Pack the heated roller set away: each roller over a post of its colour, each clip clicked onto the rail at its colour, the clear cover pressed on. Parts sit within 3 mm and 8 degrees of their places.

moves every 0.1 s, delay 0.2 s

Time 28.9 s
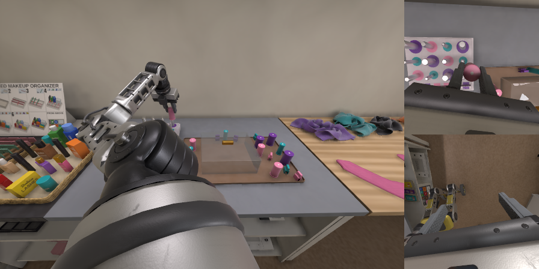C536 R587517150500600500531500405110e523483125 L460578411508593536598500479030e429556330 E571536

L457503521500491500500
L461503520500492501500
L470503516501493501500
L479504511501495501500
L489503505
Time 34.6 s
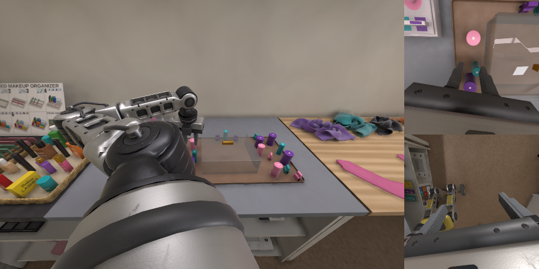C536 R587517150500600500531500405110e523483125 L488596367503599513597500477034e423547325 E571536

L504499495500518500500
L504500494500518501500
L504501495500517500500e500502499
L504502495500517500500e500503499
L504504496500518500500e499501499
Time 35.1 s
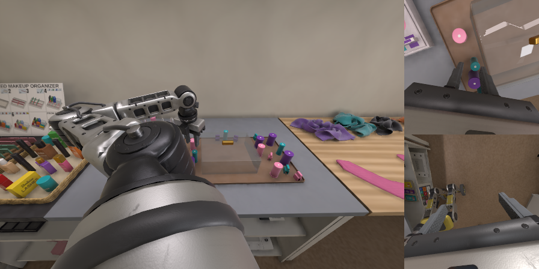C536 R587517150500600500531500405110e523483125 L490595364507599512584500445034e423547325 E571536

L503505496500518500500e499498499
L502505497500517500500e499498499
L501505498500515500500
L501504500500512500500
L500503500500508500500
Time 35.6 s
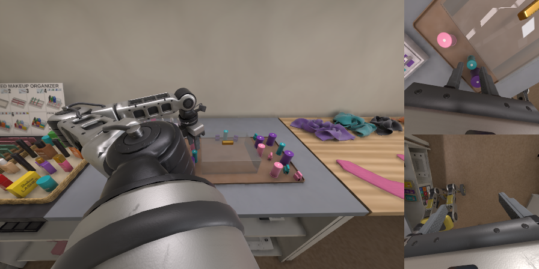C536 R587517150500600500531500405110e523483125 L492597362511599509561500421034e422547324 E571536

L500502500500504500500
hold
hold
L500509499e502505500
L500519499
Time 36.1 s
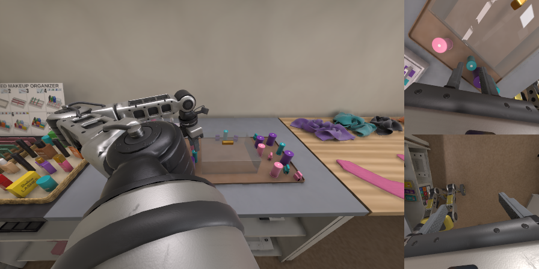C536 R587517150500600500531500405110e523483125 L492598362512599507550500413034e422546324 E571536

L500521500
L500518500
L500513500
L500508500
L500504500
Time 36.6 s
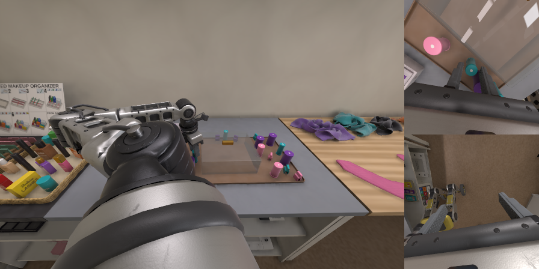C536 R587517150500600500531500405110e523483125 L492606362512599507550500413034e422548324 E571536

hold
hold
L500500500500500500465
hold
hold
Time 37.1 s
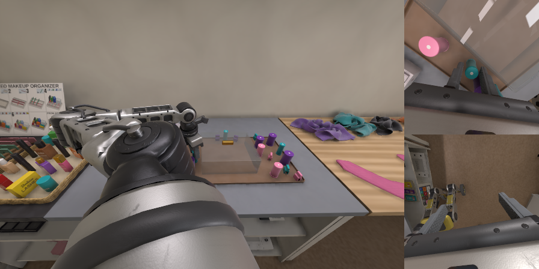C536 R587517150500600500531500405110e523483125 L492609362512599507550500413034e422548324 E571536

hold
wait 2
L500489500499499500500
L499477501499497500500e499500499
L496466505500494500500e500501499
L493460510500490500500e499497500
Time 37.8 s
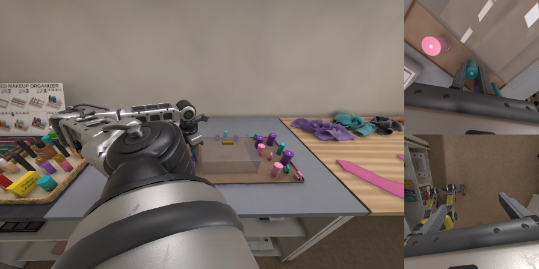C536 R587517150500600500531500405110e523483125 L492607362512599507551500414024e422547324 E571536

L486460518500488500500e502495503
L480465526500488500500e501495503
L475472533500488500500e502496504
L472479536500488501500e503495506
L470485538500488501500e504495507
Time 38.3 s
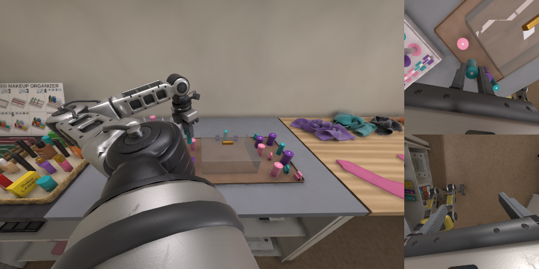C536 R587517150500600500531500405110e523483125 L485586371511599509567499425024e422546324 E571536

L469490539501488500500e506496509
L468494541501487500500
L468498541501487501500
L468499541501488501500
L468500541501488501500
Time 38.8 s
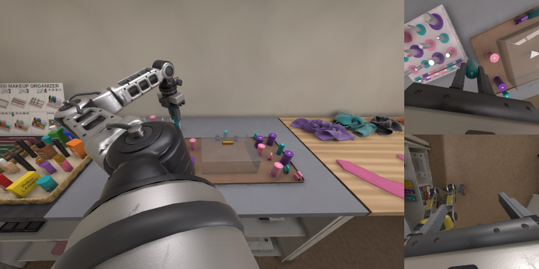C536 R587517150500600500531500405110e523483125 L469579393509599511582499443024e425544328 E571536

L468501541501487501500
L469502541501487501500
L470503539501488501500
L471503536501490501500
L478503528501492501500
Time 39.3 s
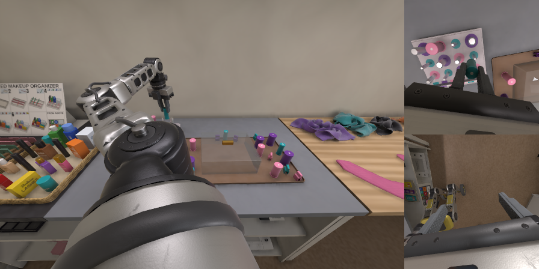C536 R587517150500600500531500405110e523483125 L452580415506599512593499463024e433539337 E571536

L485504519501494501500
L492503510
hold
L499500501
hold
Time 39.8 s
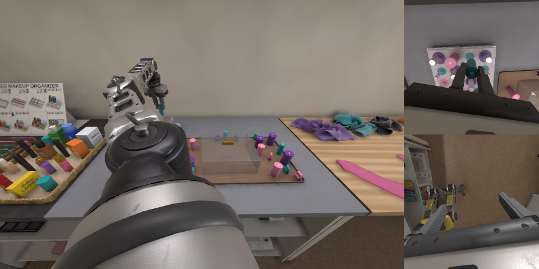C536 R587517150500600500531500405110e523483125 L444581426504599513597500474024e445536347 E571536

hold
L500508500
L500516499
L500520499
L500520500
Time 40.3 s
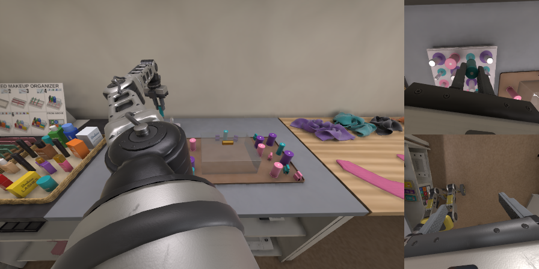C536 R587517150500600500531500405110e523483125 L444584426503599514596500474024e445536347 E571536

L501522500
L500524500
L500521500
L500514500
L500508500
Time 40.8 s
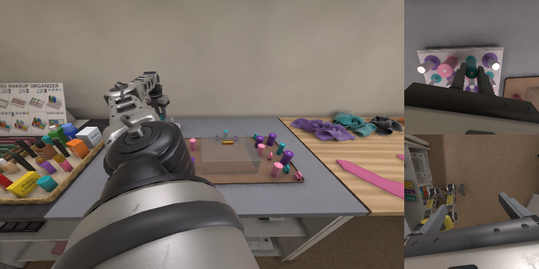C536 R587517150500600500531500405110e523483125 L444596426504599514597500474024e444540346 E571536

L500504500500500500510
L500502500500500500508
hold
hold
hold
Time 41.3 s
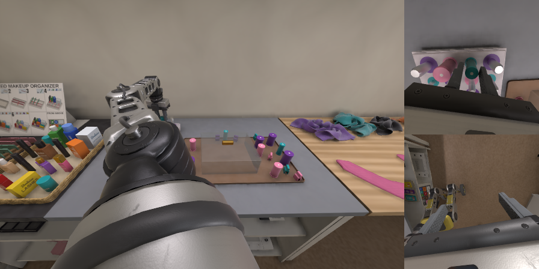C536 R587517150500600500531500405110e523483125 L444599426504599514597500474032e444541346 E571536

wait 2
L500488500
L501476498500500500521
L507468489499503500500
L513466479500506500500e476499482
L520474468500507500500
L524484458500508500500
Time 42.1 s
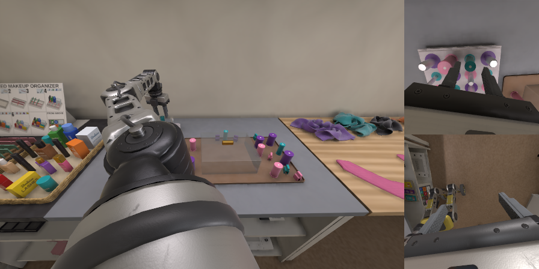C536 R587517150500600500531500405110e523483125 L444592425504599513596500473046e441539344 E571536

L528493453500509500500
L529498452499509500500
L530500451499508499500e482509476
L530501451499508499500e486510479
L530501451499509499500e488509480
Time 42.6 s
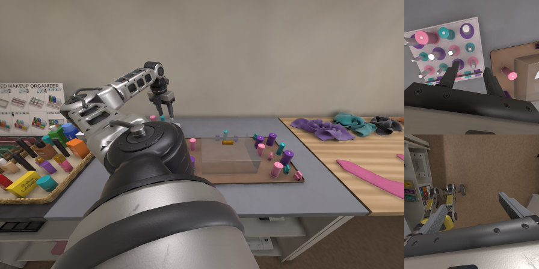C536 R587517150500600500531500405110e523483125 L456582405505599514591501459053e426541330 E571536

L531501450498509499500
L531502450498509499500
L530503451499509500500e494505488
L529508452499509500500e495505490
L528515453499508500500e498506493
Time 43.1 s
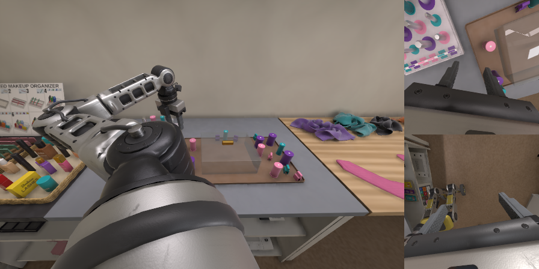C536 R587517150500600500531500405110e523483125 L473582376507599512583501444053e419545320 E571536

L525524459499508499500
L521530467499508499500
L513530479499506499500
L507524489499504499500e500506497
L503513495499503500500e500506499
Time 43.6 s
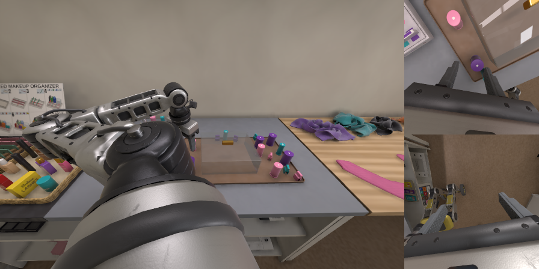C536 R587517150500600500531500405110e523483125 L485590355509599511575501433053e417548315 E571536

L501504498e500501500
hold
hold
L500510500
L500519501e499494501
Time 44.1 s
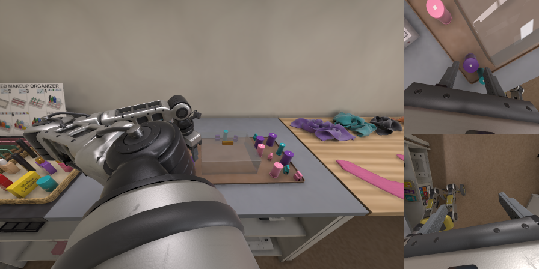C536 R587517150500600500531500405110e523483125 L488598350510599510571500429053e417549315 E571536

L500521501e499488503
L500518500e499485504
L500513499e499487503
L500508500e499489503
L500504500
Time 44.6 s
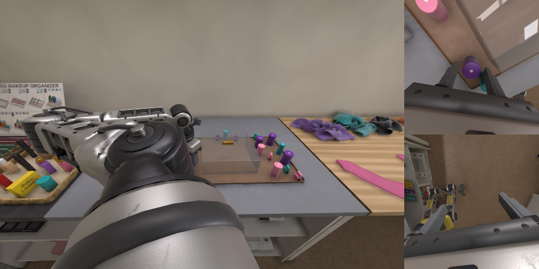C536 R587517150500600500531500405110e523483125 L488606350509599509571500429053e417544316 E571536

hold
hold
L500500500500500500460
L500500500500500500460
L500500500500500500462
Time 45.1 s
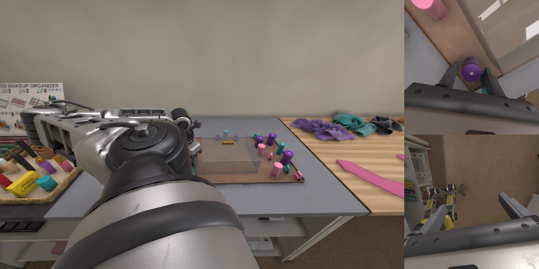C536 R587517150500600500531500405110e523483125 L488609350509599510571500429052e417542317 E571536

hold
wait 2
L500489500
L500476502500499500500
L497466506500497500500e497496496
L494460512500496500500e499497498
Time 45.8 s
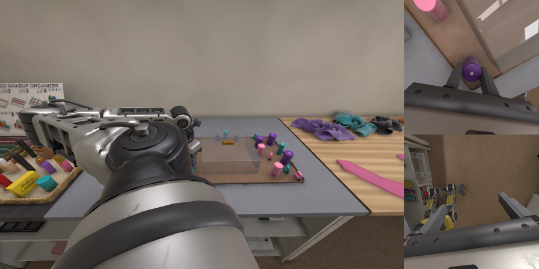C536 R587517150500600500531500405110e523483125 L488605350510599510571500429036e417541317 E571536

L491460522500496500500e500496502
L487464531500496500500e504497507
L484471539500496500500e506497511
L482479544500496500500e506494513
L480486545500496500500e508496514
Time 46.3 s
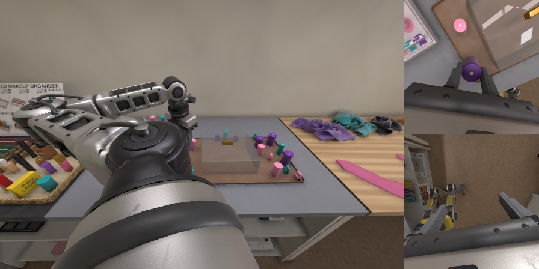C536 R587517150500600500531500405110e523483125 L483586361509599510576500435036e417540317 E571536

L480490547501496500500e509498515
L480495548501496501500e511496518
L480499548501496501500e512497518
L480499548501496500500e515498521
L479500549501496500500
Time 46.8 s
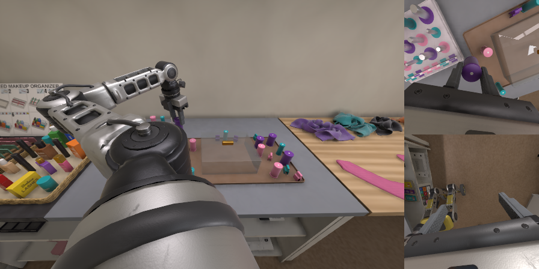C536 R587517150500600500531500405110e523483125 L473579387508599510580499440036e422537325 E571536

L479501549501496501500
L480502548501495501500
L480503546501496501500
L481503543501496501500
L486504533
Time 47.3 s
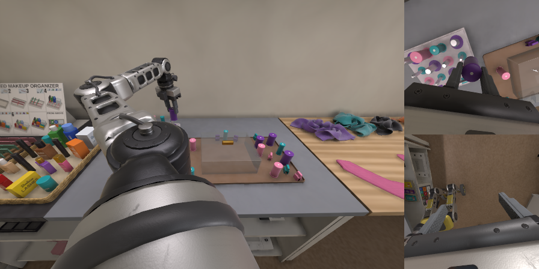C536 R587517150500600500531500405110e523483125 L463580413508599511585499447036e433535338 E571536

L491504523501498501500
L494502512
L498501504
hold
hold
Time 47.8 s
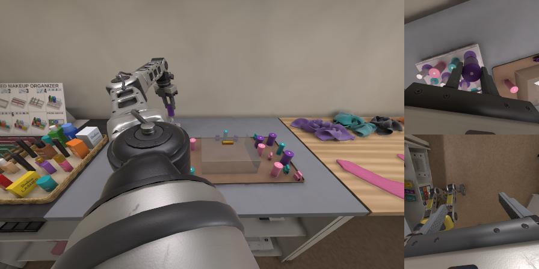C536 R587517150500600500531500405110e523483125 L457581426507599511587500450036e447534348 E571536

L500508499
L499516499
L499519500
L500520500
L501523500
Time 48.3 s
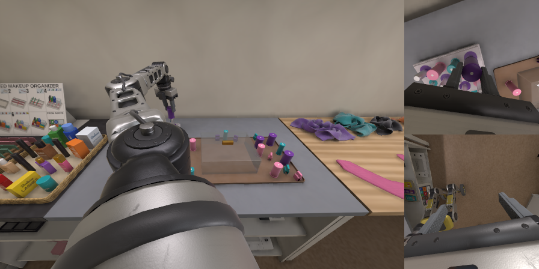C536 R587517150500600500531500405110e523483125 L457586426507599512587500450036e446535347 E571536

L500524500
L500520500
L500514500
L500508500
L500505500500500500510
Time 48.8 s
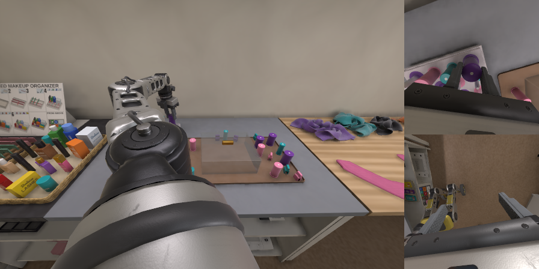C536 R587517150500600500531500405110e523483125 L457597426507599512587500450036e446537347 E571536

L500502500500500500509
hold
hold
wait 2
L500489500
L501476499500501500500
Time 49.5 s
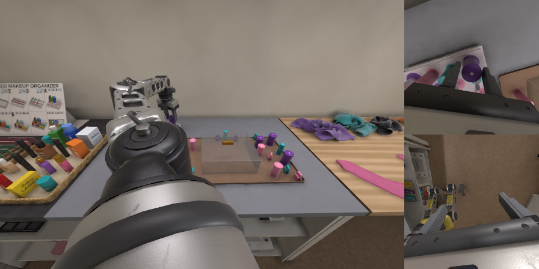C536 R587517150500600500531500405110e523483125 L457599426507599512587500450045e447538348 E571536

L505464493500504501500
L510459486498508501500
L518464475497510501500e485497490
L527474466497511502500
L531484460498511502500
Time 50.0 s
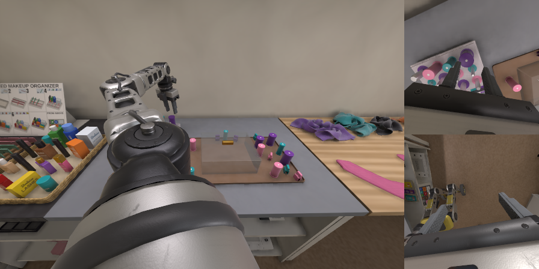C536 R587517150500600500531500405110e523483125 L460583421507599510582500443045e443535346 E571536

L533492456498511502500
L534499455497512502500
L534505456496512502500
L532516459497511502500
L528526462497511501500e495505496
